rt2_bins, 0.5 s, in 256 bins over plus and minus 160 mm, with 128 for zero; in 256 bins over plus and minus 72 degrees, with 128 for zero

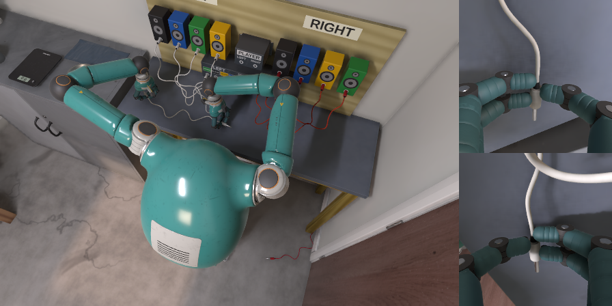R 371 60 885, -2 -19 -98, 99 -16 1, 5, tips 0 -13 129, 12 6 131, -12 11 131. L 380 451 886, 3 15 -99, -81 58 6, 5, tips 0 13 129, 12 -7 131, -12 -11 131. Base. Camera -293 -224 1978, 43 16 -89, 36 -93 1

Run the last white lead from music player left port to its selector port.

0 116 108 156 127 123 172 255 128 128 128 128 128 128 128 128 128 90 66 179 121 139 94 255 128 125 126 128 131 126 128 131 126 128 128 128
